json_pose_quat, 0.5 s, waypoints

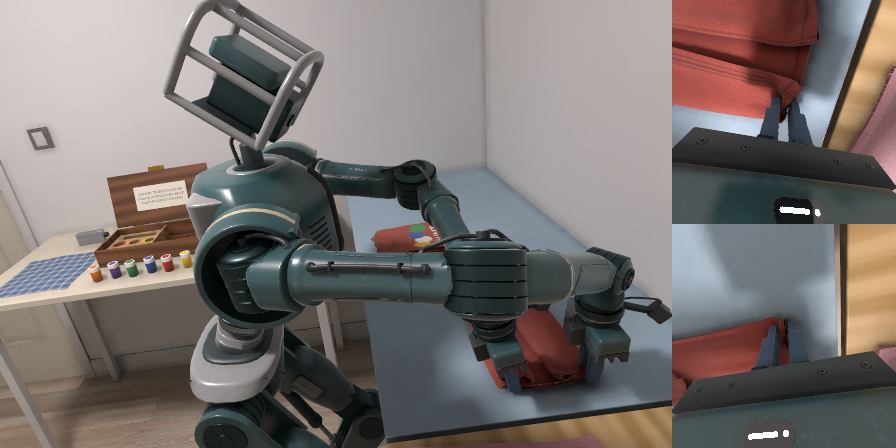R 558 -177 816, 1 9 -100, -1 -100 -9, 13. L 425 -179 817, 23 7 -97, -1 -100 -8, 13. Base. Camera 207 -789 1408, -6 92 -39, 99 0 -15
{"right": {"position": [0.558, -0.177, 0.816], "rotation": [0.046, -0.999, 0.005, -0.006], "gripper": 0.013}, "left": {"position": [0.425, -0.179, 0.817], "rotation": [0.038, -0.992, 0.008, -0.116], "gripper": 0.013}, "base": [0.000, 0.000, 0.000]}

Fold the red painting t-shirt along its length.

{"right": {"position": [0.558, -0.177, 0.815], "rotation": [0.045, -0.999, 0.005, -0.005], "gripper": 0.010}, "left": {"position": [0.425, -0.179, 0.816], "rotation": [0.038, -0.993, 0.008, -0.116], "gripper": 0.010}}
